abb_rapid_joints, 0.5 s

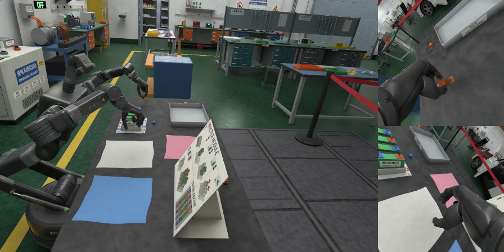R joints 151 67 -104 109 109 -72 9, 500 -260 963, 0 0 -100, 82 57 0, 49, tips 14 15 124, 24 79 125, 6 79 125, -10 40 66, -22 39 60. L joints 138 89 -96 117 80 -81 35, 479 423 885, 1 0 -100, -99 -12 -1, 7, tips 15 -31 124, 16 -61 125, 7 -45 63, -10 -43 56, -22 -42 51. Torso joints 100. Base. Camera 675 -1367 1513, 9 90 -44, 100 -6 8
T_ROB_R: MoveAbsJ [151.4,67.1,-104.1,109.2,108.9,-72.4,9.0], vmax, fine, tool0;
T_ROB_R: g_MoveTo 48.7;
T_ROB_R: Set_thumb [14.5,15.0,124.2];
T_ROB_R: Set_index [23.9,78.8,125.1];
T_ROB_R: Set_middle [6.3,78.6,124.9];
T_ROB_R: Set_ring [-9.8,40.1,66.0];
T_ROB_R: Set_little [-21.5,38.7,59.8];
T_ROB_L: MoveAbsJ [138.1,89.1,-95.8,117.2,80.5,-80.7,34.7], vmax, fine, tool0;
T_ROB_L: g_MoveTo 6.9;
T_ROB_L: Set_thumb [15.1,-31.2,124.3];
T_ROB_L: Set_index [15.7,-61.2,125.1];
T_ROB_L: Set_middle [6.6,-44.9,63.0];
T_ROB_L: Set_ring [-10.2,-43.3,55.5];
T_ROB_L: Set_little [-22.1,-41.9,51.1];
Set_torso [100.1];
Set_base [0.0,0.0,0.0];

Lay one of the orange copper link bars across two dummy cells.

T_ROB_R: MoveAbsJ [151.5,67.1,-104.1,109.2,109.0,-72.5,9.0], vmax, fine, tool0;
T_ROB_R: g_MoveTo 49.0;
T_ROB_R: Set_thumb [14.6,15.1,124.2];
T_ROB_R: Set_index [23.9,78.6,125.1];
T_ROB_R: Set_middle [6.2,78.3,124.9];
T_ROB_R: Set_little [-21.3,38.6,59.8];
T_ROB_L: MoveAbsJ [147.3,77.0,-95.9,118.1,85.8,-89.7,46.3], vmax, fine, tool0;
T_ROB_L: g_MoveTo 0.0;
T_ROB_L: Set_thumb [16.1,-42.7,121.2];
T_ROB_L: Set_index [17.2,-50.8,121.8];
T_ROB_L: Set_ring [-10.5,-42.8,55.6];
T_ROB_L: Set_little [-21.7,-41.9,51.3];
